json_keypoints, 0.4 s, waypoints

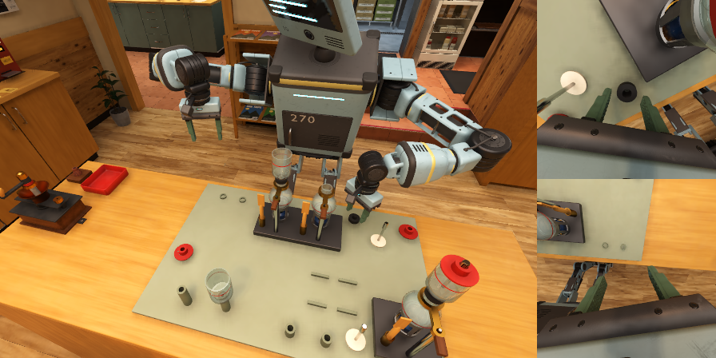R 373 -325 290, 1 1 -100, 30 -95 -1, 72. L 382 186 58, 0 -1 -100, -71 -70 1, 52. Base. Camera 1006 38 750, -71 -18 -68, -24 97 -1
{"right": {"points": [372.3, -326.3, 410.0, 359.4, -281.3, 290.2, 387.2, -369.2, 289.7]}, "left": {"points": [381.8, 186.9, 177.9, 356.1, 160.8, 58.1, 407.3, 211.1, 57.7]}, "base": [0.0, 0.0, 0.000]}

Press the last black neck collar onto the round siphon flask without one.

{"right": {"points": [372.3, -326.3, 410.2, 359.4, -281.4, 290.4, 387.2, -369.3, 289.9]}, "left": {"points": [381.4, 186.9, 172.6, 356.0, 160.7, 52.8, 407.1, 211.1, 52.4]}}
